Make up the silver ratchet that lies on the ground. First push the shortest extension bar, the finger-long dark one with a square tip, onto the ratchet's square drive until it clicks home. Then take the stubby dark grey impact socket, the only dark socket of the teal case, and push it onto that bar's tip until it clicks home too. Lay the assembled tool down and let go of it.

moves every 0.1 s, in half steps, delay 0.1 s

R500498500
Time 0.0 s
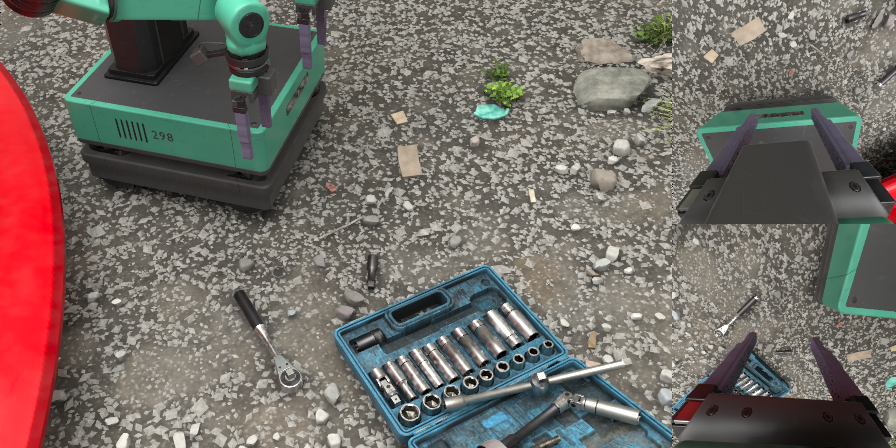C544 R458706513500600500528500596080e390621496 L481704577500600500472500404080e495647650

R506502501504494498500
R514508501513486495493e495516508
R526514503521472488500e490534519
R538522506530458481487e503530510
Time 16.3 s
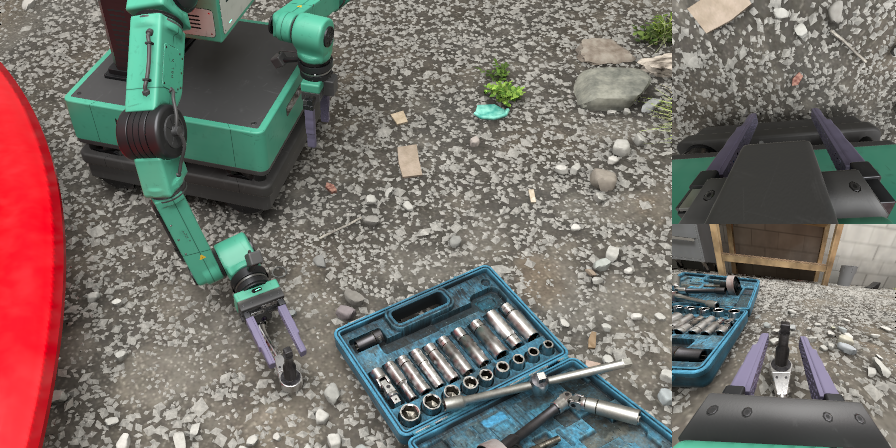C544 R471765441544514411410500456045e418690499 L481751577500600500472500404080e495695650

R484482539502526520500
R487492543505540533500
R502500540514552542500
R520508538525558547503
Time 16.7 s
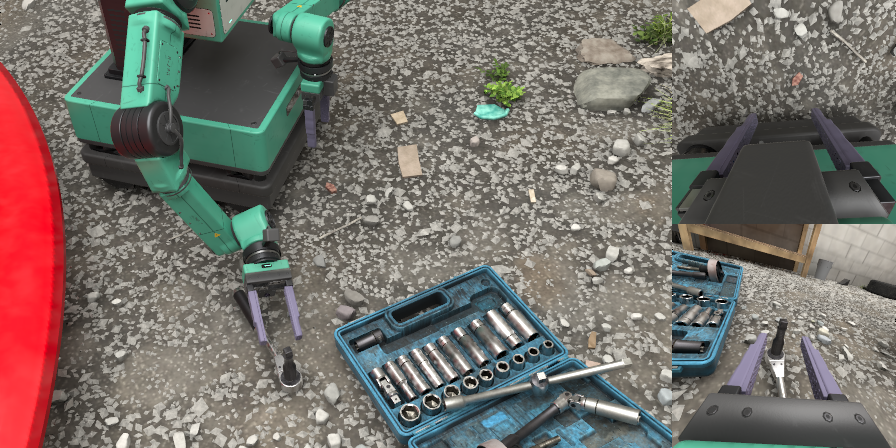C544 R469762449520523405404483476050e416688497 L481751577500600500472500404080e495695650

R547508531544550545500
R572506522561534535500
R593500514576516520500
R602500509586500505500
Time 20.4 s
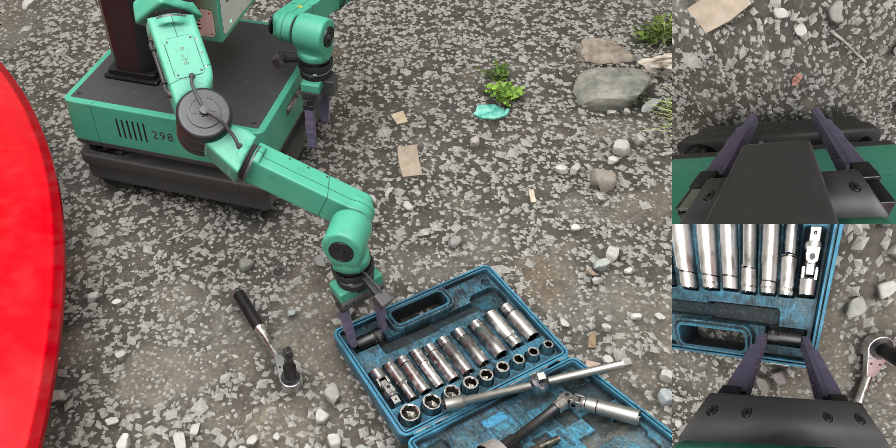C544 R506773458514599496413511452050e440685499 L481751577500600500472500404080e495695650

R500462500
R500470502
R500482502
R500490500
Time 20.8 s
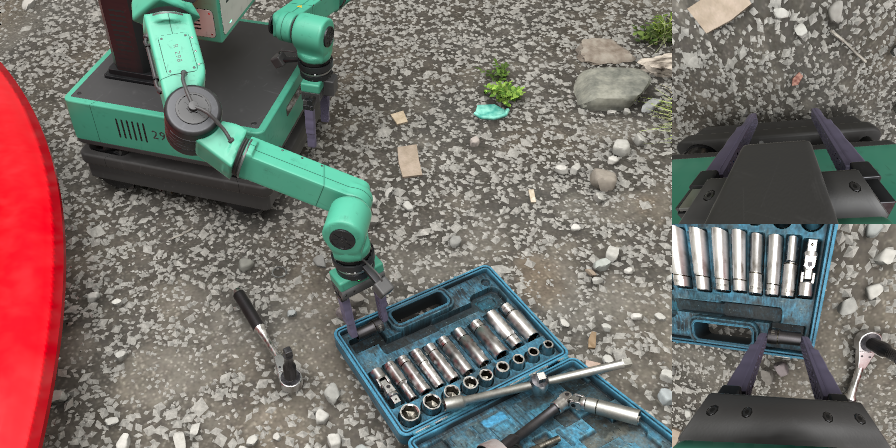C544 R506766458514599496413511452050e436682496 L481751577500600500472500404080e495695650

hold
hold
hold
R494492497492498503500
R489486493481494508500
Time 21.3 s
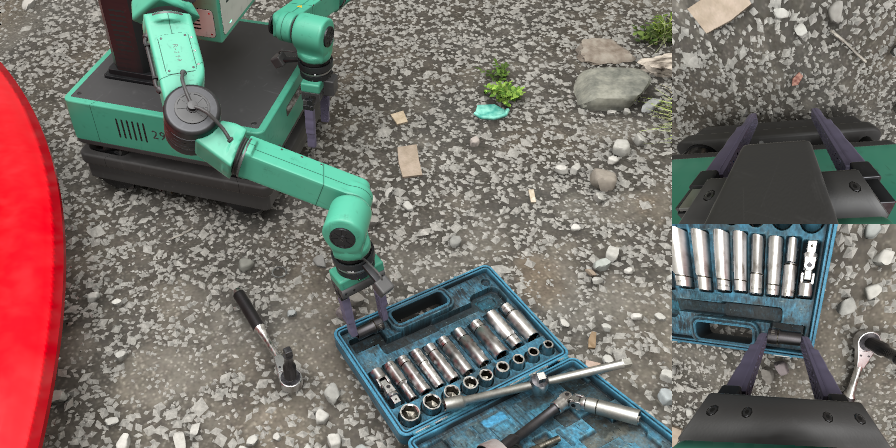C544 R506765458514599496413510451050e436681495 L481751577500600500472500404080e495695650

R479478488470488517500
R473474485459484526500
R470470481448476533500
R470468479440470536500
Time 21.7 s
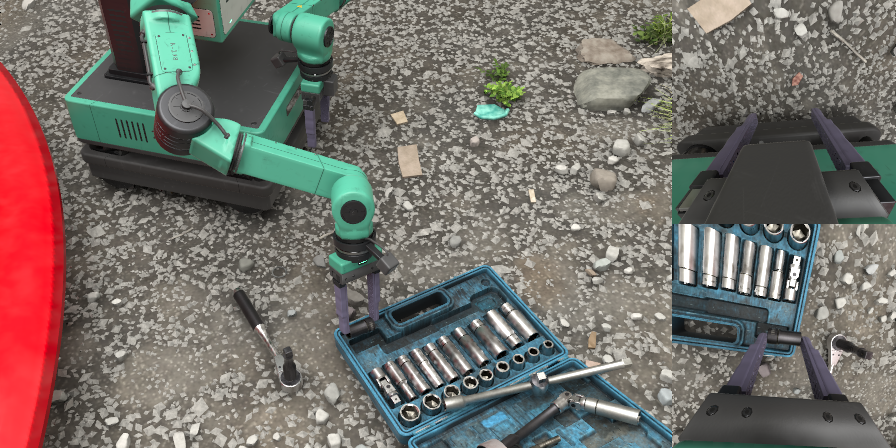C544 R501761455502596471419485444050e433680494 L481751577500600500472500404080e495695650

R476470479438464534500
R484474482438460532500
R492480485437456527500
R495484487437454524500
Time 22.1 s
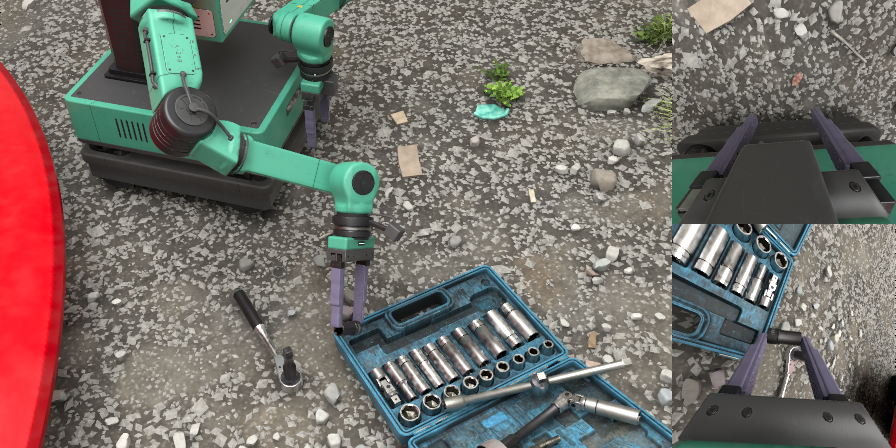C544 R497756451495572431444441442050e432682495 L481751577500600500472500404080e495695650

R491484487440452520500
R485482486442454518500
R475480487446454518500
R465478486452456517500
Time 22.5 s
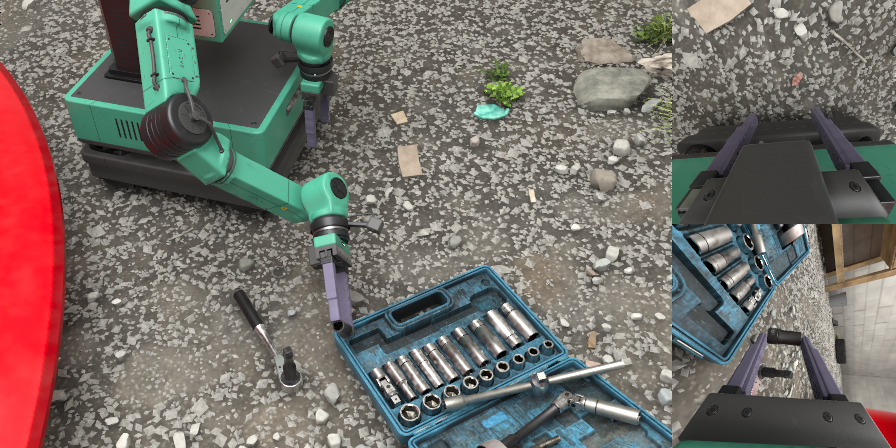C544 R494753448515536408472412461050e429685496 L481751577500600500472500404080e495695650

R449474485458458518500
R435470483464462518500
R429472482470466517500
R429476482476470516500
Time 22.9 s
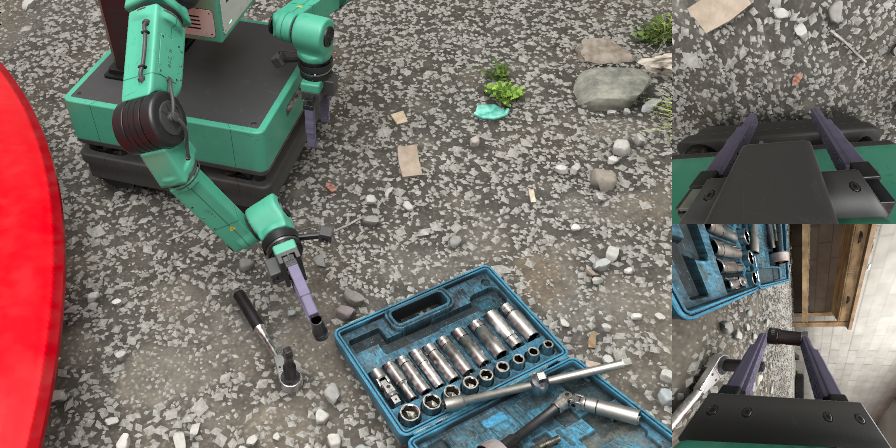C544 R482748445540513409493402483050e420681493 L481751577500600500472500404080e495695650

R441486486483478512500
R457496489489486509500
R475502493493492505500
R490504497
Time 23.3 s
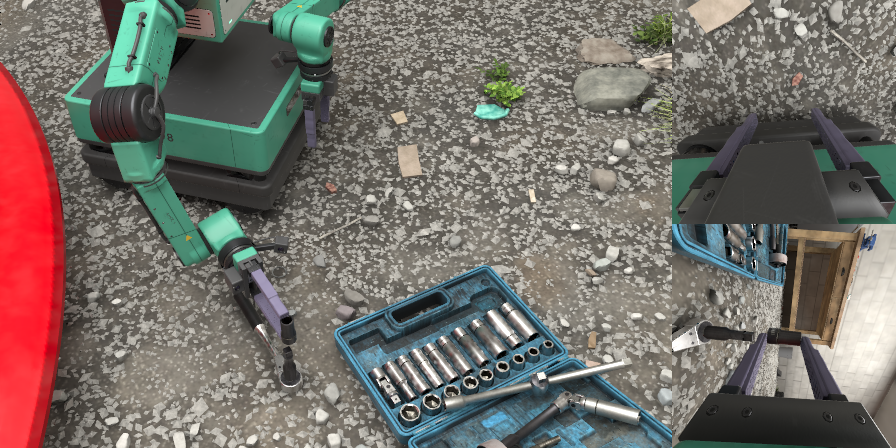C544 R471746442553507415503400494050e413675491 L481751577500600500472500404080e495695650

R498504500
hold
R500498500
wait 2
R502510498498498498500
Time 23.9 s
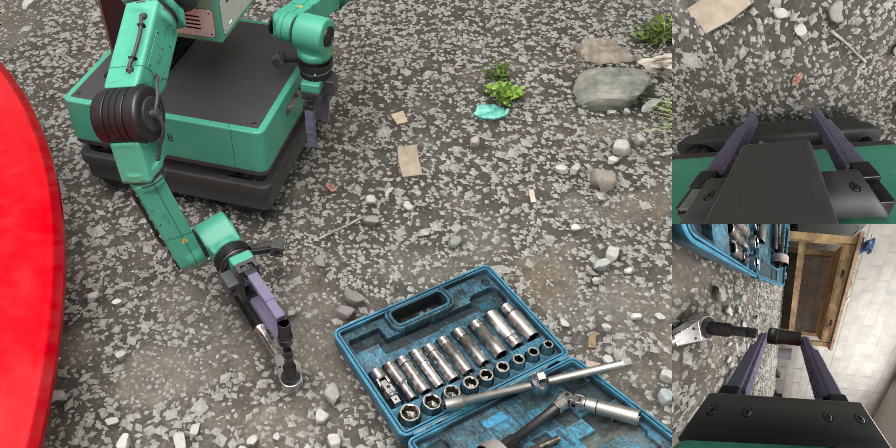C544 R470747442553507416504400494050e413676491 L481751577500600500472500404080e495695650

R502524496
R500524498
R500514500
R500508500500506500500
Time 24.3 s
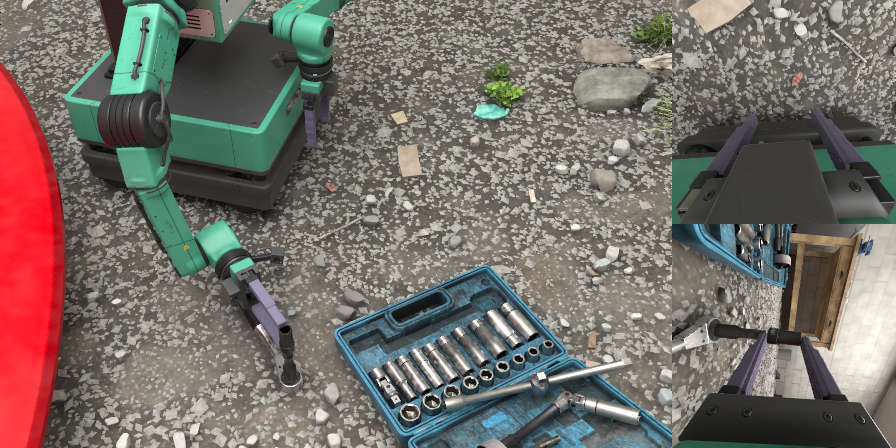C544 R471751441554506416503400495050e414680493 L481751577500600500472500404080e495695650

R500506502500510500500
R500504500500510500500
R500506500500510500500
hold
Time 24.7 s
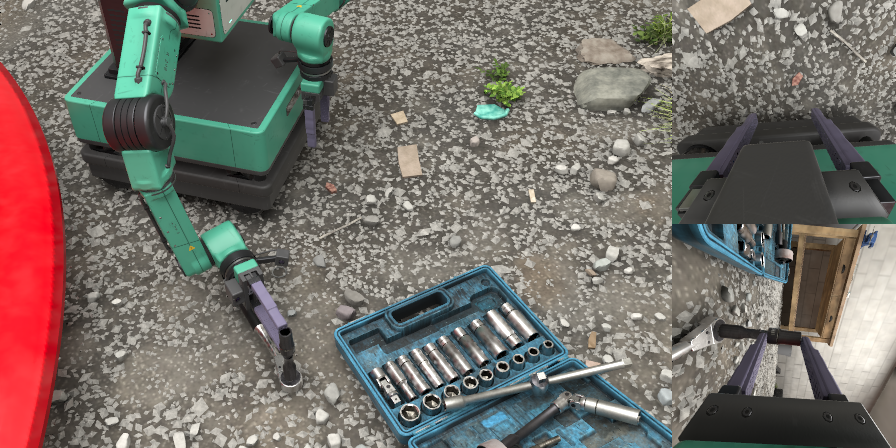C544 R471753442550506414502400495050e415682494 L481751577500600500472500404080e495695650

hold
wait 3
R502496500
hold
hold
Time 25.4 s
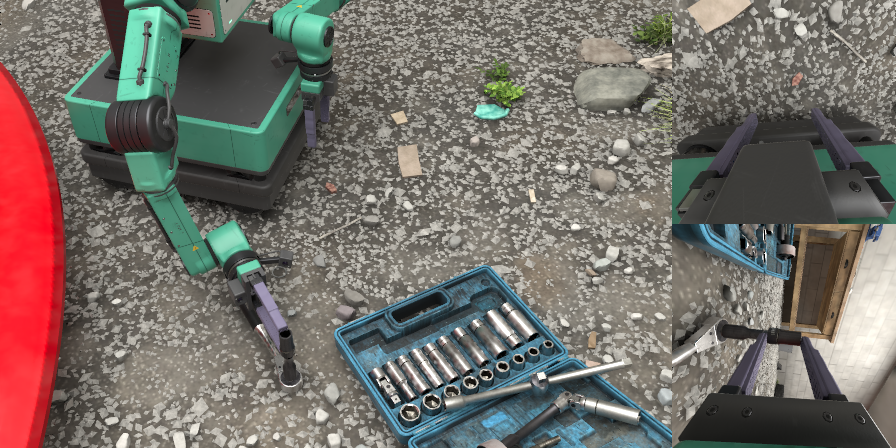C544 R471754442547506412503400495050e416683494 L481751577500600500472500404080e495695650

hold
R500500500
R500504500
R500512502502500500500
R500516502504500502500
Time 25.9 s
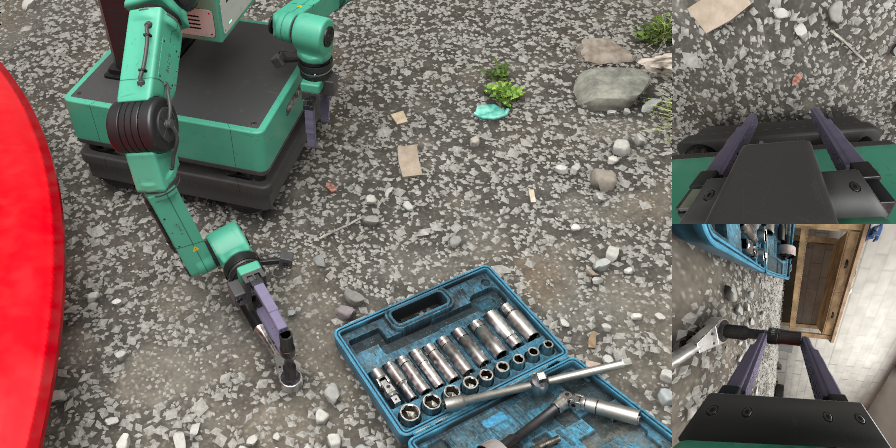C544 R471755442547506412502400495050e416683495 L481751577500600500472500404080e495695650

R500516504504500502500
R499520506508500505500
R499526508510498505500
R499530510512498505500
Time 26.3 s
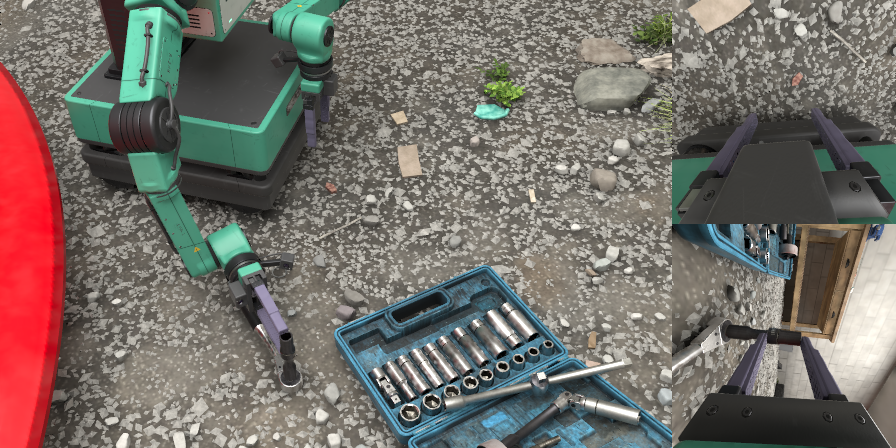C544 R471756442547506412503400495050e417685495 L481751577500600500472500404080e495695650

R499530510
hold
R499522508510498505500
R500514504506498503500
R500506502504500500500
